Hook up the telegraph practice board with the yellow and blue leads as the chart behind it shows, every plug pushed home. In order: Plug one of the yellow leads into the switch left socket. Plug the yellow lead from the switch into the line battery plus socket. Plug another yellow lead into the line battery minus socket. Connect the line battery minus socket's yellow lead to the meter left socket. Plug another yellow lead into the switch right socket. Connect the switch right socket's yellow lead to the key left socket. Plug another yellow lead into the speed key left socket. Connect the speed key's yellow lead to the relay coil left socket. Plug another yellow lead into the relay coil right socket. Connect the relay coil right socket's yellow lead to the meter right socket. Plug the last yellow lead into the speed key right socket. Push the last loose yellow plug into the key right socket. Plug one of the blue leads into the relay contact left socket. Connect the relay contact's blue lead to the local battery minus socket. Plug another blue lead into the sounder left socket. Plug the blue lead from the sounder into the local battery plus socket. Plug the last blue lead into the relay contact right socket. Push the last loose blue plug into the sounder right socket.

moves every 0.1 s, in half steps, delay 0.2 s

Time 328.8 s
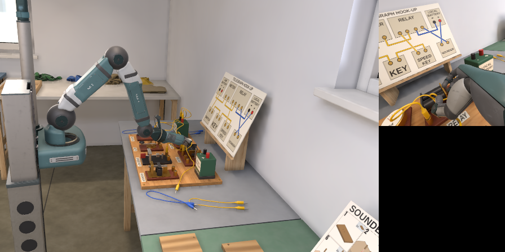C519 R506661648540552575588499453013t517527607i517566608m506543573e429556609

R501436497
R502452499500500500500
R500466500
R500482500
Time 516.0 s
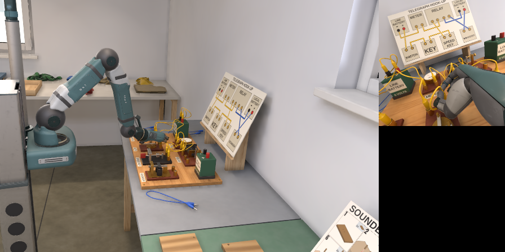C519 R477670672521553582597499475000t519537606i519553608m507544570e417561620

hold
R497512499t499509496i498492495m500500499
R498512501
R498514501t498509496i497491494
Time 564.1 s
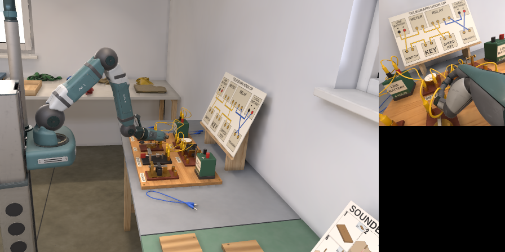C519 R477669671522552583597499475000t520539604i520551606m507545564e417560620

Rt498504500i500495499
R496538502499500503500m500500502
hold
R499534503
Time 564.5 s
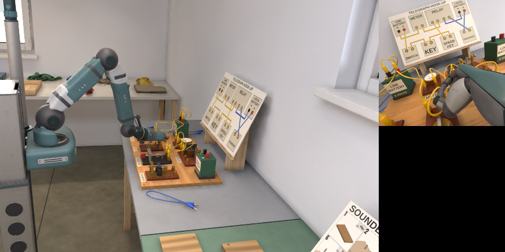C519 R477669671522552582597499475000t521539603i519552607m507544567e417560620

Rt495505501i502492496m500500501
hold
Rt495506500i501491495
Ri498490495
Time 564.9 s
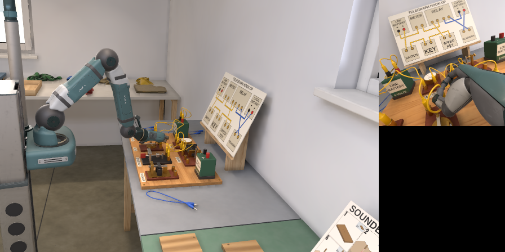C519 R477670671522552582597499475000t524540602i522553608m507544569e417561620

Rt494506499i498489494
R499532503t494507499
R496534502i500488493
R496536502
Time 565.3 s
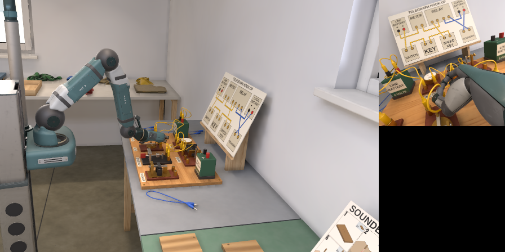C519 R477670671522552583597499475000t525541602i521553608m507544569e418561620

R497538504t494508499i500487492m500500499
hold
Rt494509498i501486491
hold
Rt495510498i502485491m500500499
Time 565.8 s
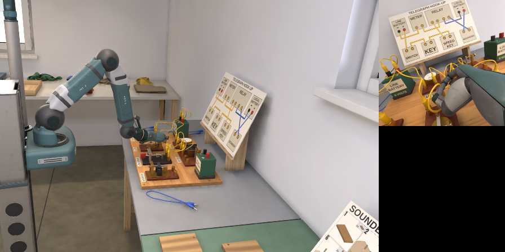C519 R476670671522552583597498475000t525541602i520553608m507544568e418562620

R496536502
R496520502t495511497i503484490
R496504500
R496502502
Rt496511495i504483488m500501499
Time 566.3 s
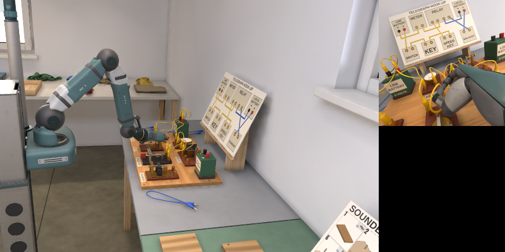C519 R476670671521552582597499476000t524542602i519553608m507544567e417561620

Rt497512494i504482487
Rt497512493
R500500500t497513493i505481486
Rt497513492m500500499
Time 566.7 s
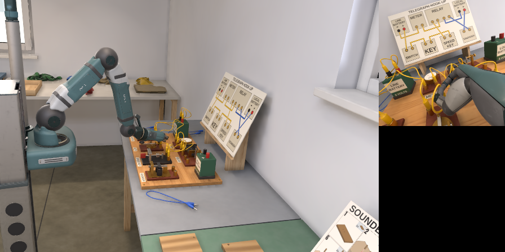C519 R476669671521553582597500476000t524543603i519553609m507545566e416560619

Rt497514492i505481485
Rt497514491i505480484
Rt499514491
Rt498510494i504485488m500500501
Rt496499500i501497494m500499505
Rt494490503i499508498m499500505
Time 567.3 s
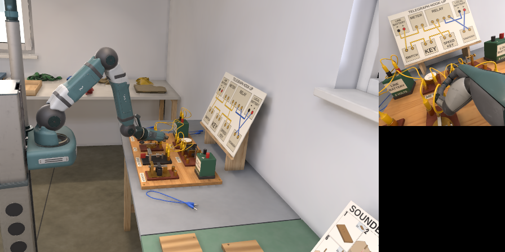C519 R476669671521553582597500475000t524543604i519553609m507545565e416560619

Rt494487504i499510498m499500506
Rt495487504i499510500m500500505
Rt498494501i499505501
Rt500499500i500501501
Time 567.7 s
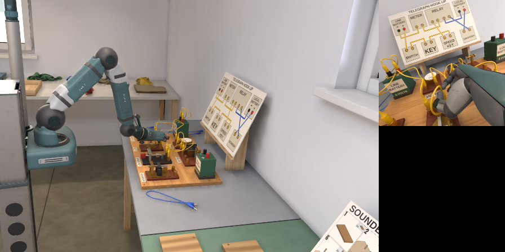C519 R476669671521553582597500476005t518533607i518561607m506544572e416559619

hold
Rt500501499i500499500
hold
R501496497
R500490496
hold
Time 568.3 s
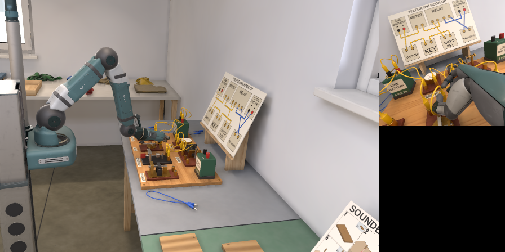C519 R476669671521553582597500475009t517530606i518564608m507544574e416560619

hold
hold
Rt501504500i501495500
hold
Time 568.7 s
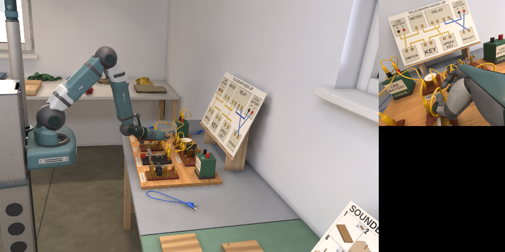C519 R476668671521553582597500475009t517530606i518564608m507544574e415558619

Rt500504500i500495500
Ri500495500
Rt500502500i501495500
Rt500502500i501495500
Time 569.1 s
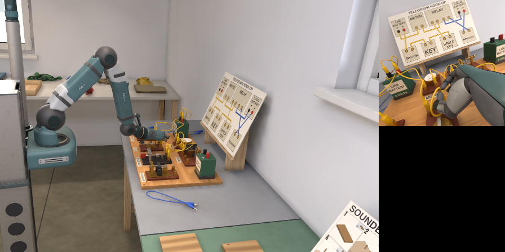C519 R476668671521553582597500475002t518534606i518558608m507544574e415559619

Rt500503500i501495499
Rt500503500i500499500
Rt500503500
Rt501506496i501492495m500500499
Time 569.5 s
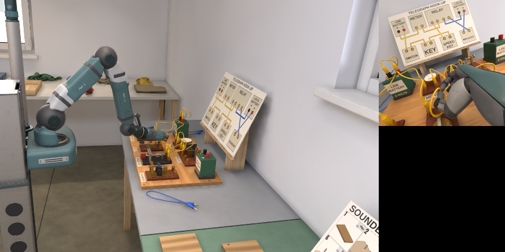C519 R476668671521553582597500475000t518537607i519554609m507544574e415559619

Rt502515490i503483489m500500497
Rt504523483i506477481
Ri506477481m500500497
Ri506477480m500500497
R498500496t503522484i505479482m500500497
Rm500500497
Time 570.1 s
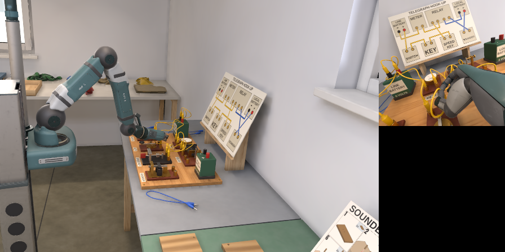C519 R476668671521553582597500475000t518539605i519551607m507544571e415559619

Rt503523484m500500497
Ri505478482m500500497
R499504498m500500497
R500508500t503523483i505478481m500500497
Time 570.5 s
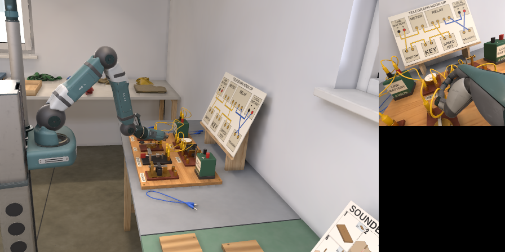C519 R476668671521553582597500475000t518540606i519551608m507544567e415558619

R500512500m500501498
R500518500
R497522499m500501499
R497526499
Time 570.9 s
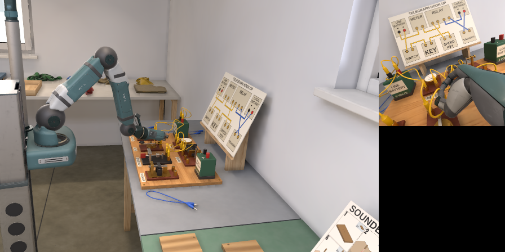C519 R476668671521552583597499475000t518540606i520550607m507545563e416559619

R497530499t503523484
R497532499
Ri505479483
hold
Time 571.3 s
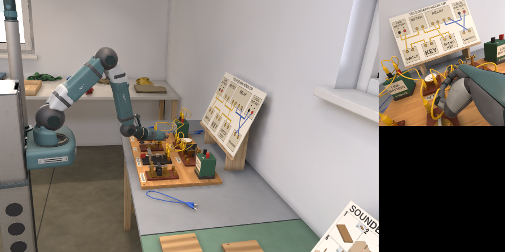C519 R476668671522552583597499475000t519540605i520550606m507545563e417560619

hold
R496532500
R495534503
R495538503
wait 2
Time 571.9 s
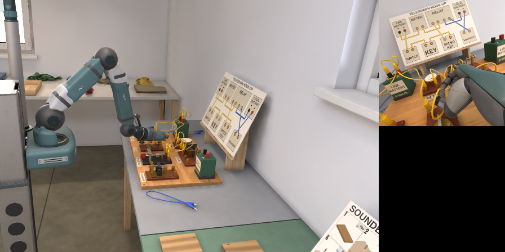C519 R477668671522552583597499476000t519540604i520550606m507545563e417560620

R496520500
R496504500
R496500502
hold
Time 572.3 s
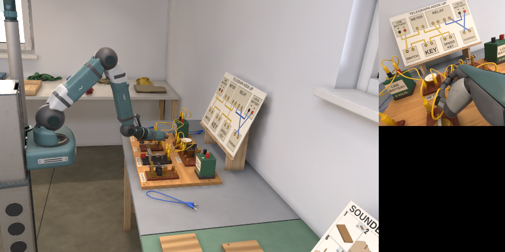C519 R476668671521553582597499476000t519540604i520550606m507545563e416559619

hold
R498502501500500500500
Rt502515490i504486489m500500502
Rt500501499i500501497m500498506
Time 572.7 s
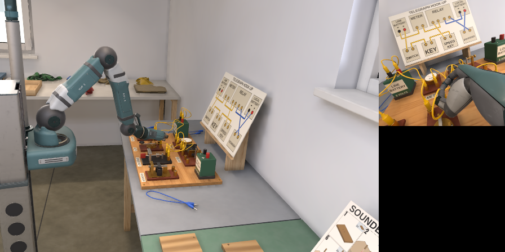C519 R476668671521553582597500476000t518541605i519550607m507545563e415559619

Rt499491502i498512500m500497508
Rt499488503i498513501m499499508
Rt500489502i498512501
Rt500495500i499504501m500501503
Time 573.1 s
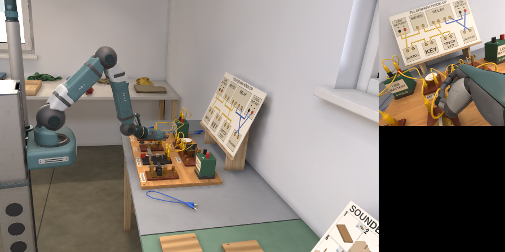C519 R476668672520553582597500476000t517539605i519555606m507543568e415559619

Rt500500499
Ri500498500m500500501
hold
hold
R500500496
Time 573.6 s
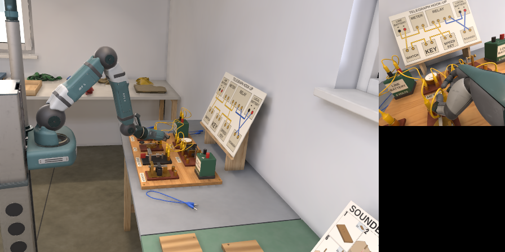C519 R476668672521553582597500476009t517530606i518564608m506543574e415559619

R501498493500502500500
R502496495
R501498497
hold
hold
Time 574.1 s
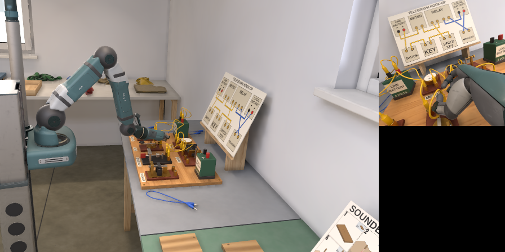C519 R476668671521553582597500475008t517530606i518564608m506543574e415558618

Rt501504500i501495500
hold
Rt500503500i500495500
Rt500502500i501495500
Rt500502500i501495500
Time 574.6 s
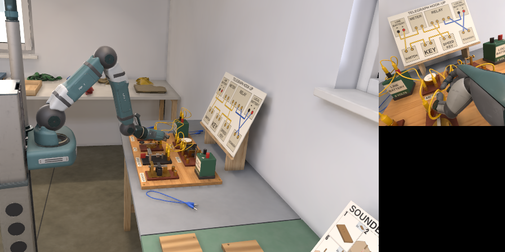C519 R476668670521553582597500475003t518533606i518560608m506543574e415558618

Rt500502500i501495500
Rt500503500i500495499
Rt500503500i500499500
Rt500503500
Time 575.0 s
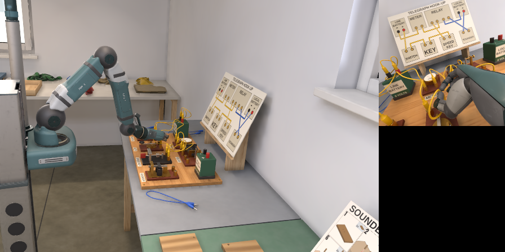C519 R476668670521553582597500475000t518536606i519554608m506543574e415558618

Rt500501500
Rt501508495i502490494m500500499
Rt502515490i503483489m500500497
Rt502514491i503485490
R500502500t502515490i504485489m500500497
R501504502t502516490i504484489m500500497
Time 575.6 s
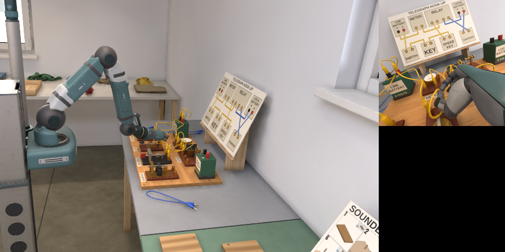C519 R476668670521553582597500475000t518537607i519554609m506543572e415558618

R501508502t502518489i504483488m500500497
R501512502t503520487i505481486m500500497
R499518503t503522485i505479484m500500497
R499522503t503524482i505477481m500500497
R496524497t503523484m500500497
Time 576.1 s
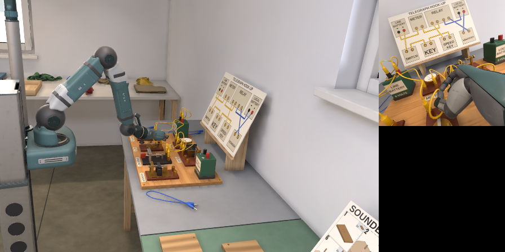C519 R476668671521553582597500475000t518537607i519554609m506544568e416559619

R496526497m500501498
R496530497i505478483m500501498
hold
hold
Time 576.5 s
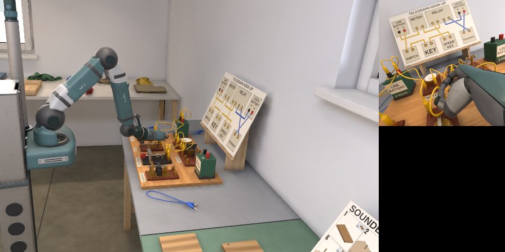C519 R476668671522552583597499475000t519540605i520552607m506544564e416560619

R497532499
R498532501
R496534502
hold
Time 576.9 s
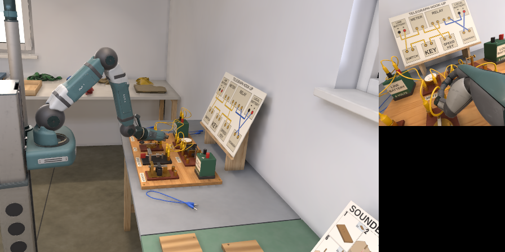C519 R476668671522552583597499475000t519540605i520552607m506545563e417560619

hold
R498536501
R498538501
R496540502497500504500
R496542502
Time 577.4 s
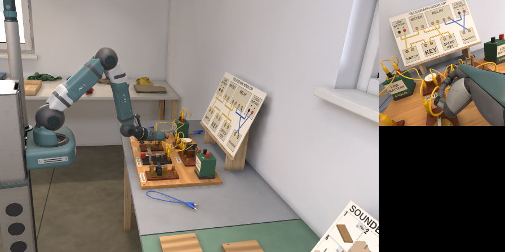C519 R477668671522552583597499475000t519539604i520552607m506545563e417560620

hold
hold
R496532502
R496522500
R496512502
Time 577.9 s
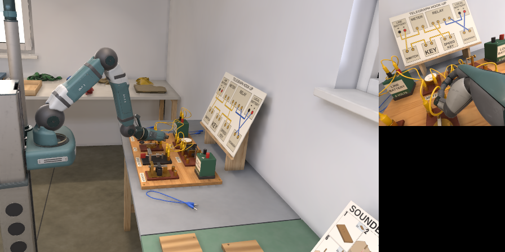C519 R477668671522552582597498476000t519539604i520552606m506545563e417560620

R496504502
R498502501
hold
Rm500501500
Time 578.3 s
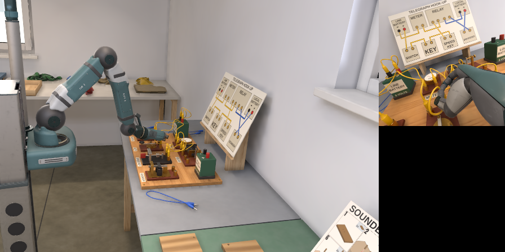C519 R476668671521553582597500476000t519540605i519551607m506544563e415559619

hold
hold
hold
hold
R500500500
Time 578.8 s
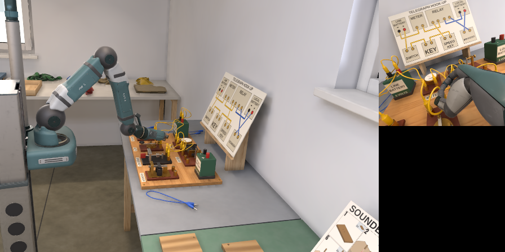C519 R476668671521553582597500476000t519540605i519551608m506545563e415559619

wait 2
Rt503523483i506478481
hold
Rt502519486i504482485m500499501
Rt501508495i502494494m500499505
Rt499496500i499506499m500500506
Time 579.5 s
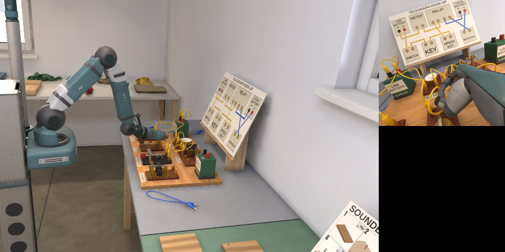C519 R476668671521553582597500476000t519540606i519551608m506545563e415558619

Rt498493501i498509500m500500508
Rt497492502i495510501m500500506
Rt498493502i497506501m500499505
Rt499498500i499501500m500500502
